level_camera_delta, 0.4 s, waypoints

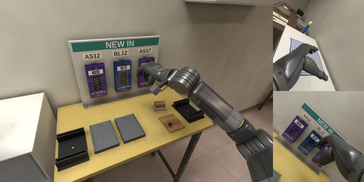R 38 296 535, -32 78 54, -50 -62 61, 32, tips 15 23 125, 23 70 126, 6 71 125, -9 40 66, -21 39 59. L -516 281 285, -39 18 90, 92 -1 40, 96, tips 15 12 123, 21 -105 124, 4 -106 126, -13 -107 122, -28 -105 102. Base. Head -24 29. Camera 501, 2 56 83, 100 -4 0

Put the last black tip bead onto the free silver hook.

R580586453468471470499i500500500m500500500r500501500l500499500 L500500500500500500499t500500500i500499500m500500500l500500500
